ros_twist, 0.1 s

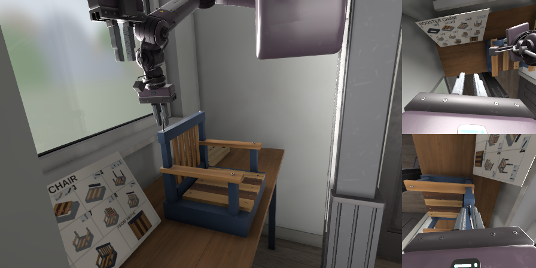R 452 50 369, 2 -15 -99, 99 15 0, 15. L 402 240 575, 0 0 -100, -24 -97 0, 20. Base. Camera 12 694 546, 41 -87 -29, -91 -41 -7

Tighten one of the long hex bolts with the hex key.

right_twist: {linear: {x: 0.005, y: -0.016, z: -0.005}, angular: {x: 0.14, y: -0.06, z: -0.41}}
right_gripper: {position: 0.015}
left_twist: {linear: {x: 0.000, y: 0.000, z: 0.000}, angular: {x: 0.00, y: 0.00, z: 0.00}}
left_gripper: {position: 0.020}
cmd_vel: {linear: {x: 0.000, y: 0.000}, angular: {z: 0.00}}
